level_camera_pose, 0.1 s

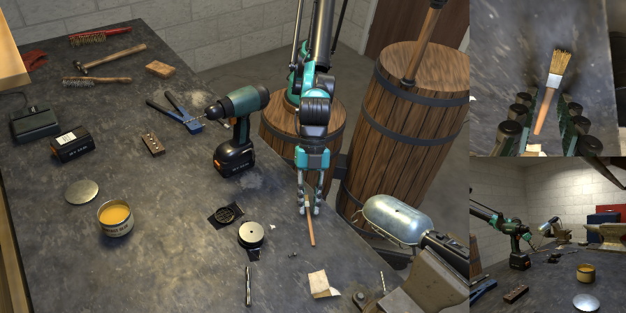R 205 805 651, -1 86 -50, 100 0 -1, 24. Camera 829, 0 69 72, 100 -1 0
R551701413499586450600500499024

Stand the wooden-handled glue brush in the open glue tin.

R551701412499587450600500499024
